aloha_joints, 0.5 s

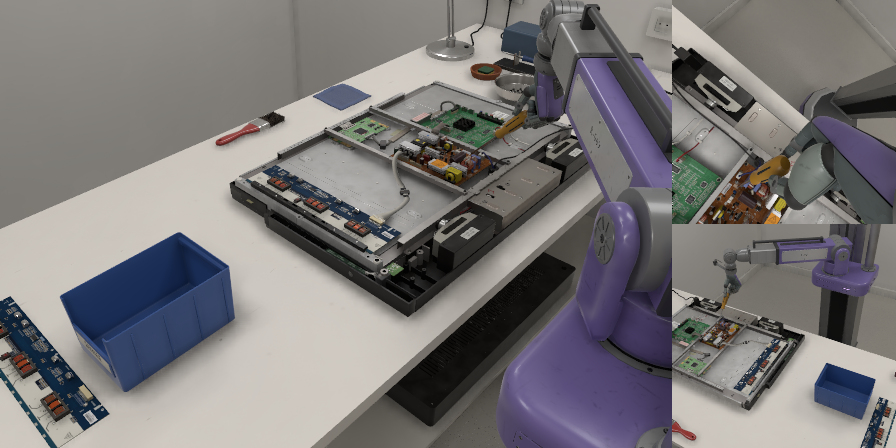R joints 48 94 119 3 -90 132, 497 -465 1006, 67 -1 -74, -74 0 -67, 3, tips 16 29 122, 17 61 122, 7 33 70, -8 29 64, -18 31 57. Torso joints 689. Camera -45 626 1596, 57 -56 -59, -71 -70 -2
[0.846, 1.640, 0.119, 0.059, -1.577, 2.308, 0.03, 0.016, 0.029, 0.122, 0.017, 0.061, 0.122, 0.007, 0.033, 0.070, -0.008, 0.029, 0.064, -0.018, 0.031, 0.057, 0.689]

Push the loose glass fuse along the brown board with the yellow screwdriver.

[0.865, 1.643, 0.127, 0.061, -1.581, 2.289, 0.00, 0.020, 0.061, 0.107, 0.022, 0.029, 0.108, 0.007, 0.033, 0.071, -0.008, 0.029, 0.064, -0.017, 0.031, 0.057, 0.689]
